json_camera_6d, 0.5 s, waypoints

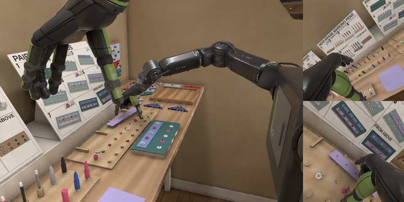R -99 58 1003, 0 94 34, -94 -11 31, 71, tips 15 -12 123, 15 103 124, 7 44 74, -10 40 66, -21 39 59. L -105 -13 352, 0 94 34, 94 11 -31, 96, tips 15 12 123, 21 -106 124, 4 -106 125, -13 -107 122, -28 -104 102. Base. Camera 435, 0 -94 -34
{"right": {"position": [-0.099, 0.058, 1.003], "rotation": [-0.329, 0.318, -0.889, -0.944, -0.110, 0.310], "gripper": 0.071, "thumb": [0.015, -0.012, 0.123], "index": [0.015, 0.103, 0.124], "middle": [0.007, 0.044, 0.074], "ring": [-0.010, 0.040, 0.066], "little": [-0.021, 0.039, 0.059]}, "left": {"position": [-0.105, -0.013, 0.352], "rotation": [0.332, -0.324, 0.886, 0.943, 0.110, -0.313], "gripper": 0.096, "thumb": [0.015, 0.012, 0.123], "index": [0.021, -0.106, 0.124], "middle": [0.004, -0.106, 0.125], "ring": [-0.013, -0.107, 0.122], "little": [-0.028, -0.104, 0.102]}, "base": [0.000, 0.000, 0.000]}

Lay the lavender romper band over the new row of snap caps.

{"right": {"position": [-0.102, 0.059, 1.004], "rotation": [-0.338, 0.317, -0.886, -0.941, -0.115, 0.318], "gripper": 0.072, "thumb": [0.015, -0.013, 0.123], "index": [0.015, 0.106, 0.124], "middle": [0.007, 0.044, 0.074], "ring": [-0.010, 0.040, 0.065], "little": [-0.021, 0.039, 0.059]}, "left": {"position": [-0.104, -0.013, 0.351], "rotation": [0.332, -0.323, 0.886, 0.943, 0.110, -0.313], "gripper": 0.096, "thumb": [0.015, 0.012, 0.123], "index": [0.021, -0.106, 0.124], "middle": [0.004, -0.106, 0.125], "ring": [-0.013, -0.107, 0.122], "little": [-0.028, -0.104, 0.102]}, "base": [0.000, 0.000, 0.000]}
